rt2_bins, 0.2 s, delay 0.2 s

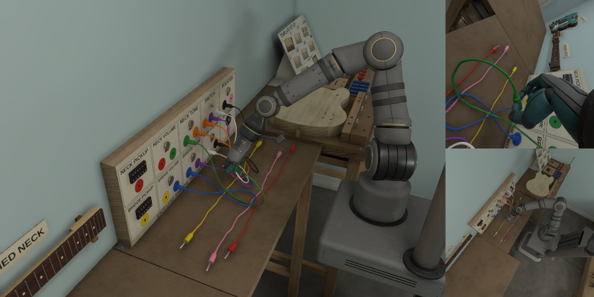R 464 63 136, 32 -19 -93, 25 96 -11, 4, tips 15 26 91, 15 48 92, 5 37 53. Base. Camera 75 902 797, 38 -76 -53, -90 -43 -2

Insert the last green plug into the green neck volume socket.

0 154 133 132 132 115 145 255 128 128 128 128 128 128 128 128 128 128 128 128
